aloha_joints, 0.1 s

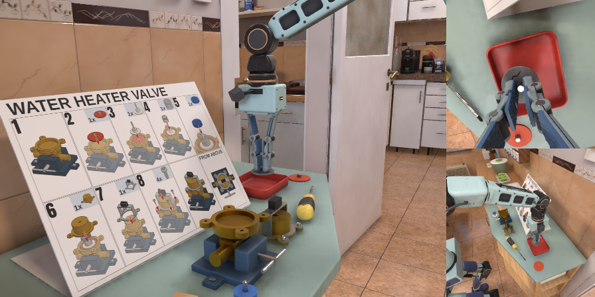R joints 37 37 36 89 -24 62 -77, 555 -112 912, 0 0 -100, 99 -13 0, 11. Torso joints 284. Base. Camera 239 718 1157, 44 -87 -23, -90 -44 -3
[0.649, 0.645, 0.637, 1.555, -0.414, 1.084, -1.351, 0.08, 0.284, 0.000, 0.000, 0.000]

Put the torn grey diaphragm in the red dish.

[0.646, 0.657, 0.632, 1.546, -0.419, 1.081, -1.354, 0.06, 0.284, 0.000, 0.000, 0.000]
